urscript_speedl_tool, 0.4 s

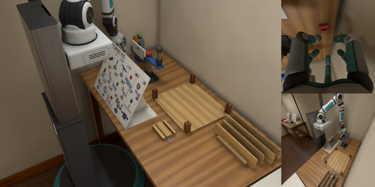R -174 889 1524, 9 93 37, 36 -37 86, 63, tips 0 -42 147, 35 -11 147, 22 31 147, -22 30 147, -35 -11 147. Base. Camera 1024, -2 64 77, 100 4 0

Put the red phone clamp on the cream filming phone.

speedl(in_tool([0.016, -0.053, 0.093, 0.23, -0.01, -0.11]), a=5)
rq_move(168)
set_thumb([0.000, 0.004, 0.000])
set_index([-0.001, -0.001, 0.000])
set_middle([0.000, -0.001, -0.001])
set_ring([0.002, -0.002, 0.000])
set_little([0.001, -0.001, -0.001])
set_base([0.000, 0.000, 0.000])
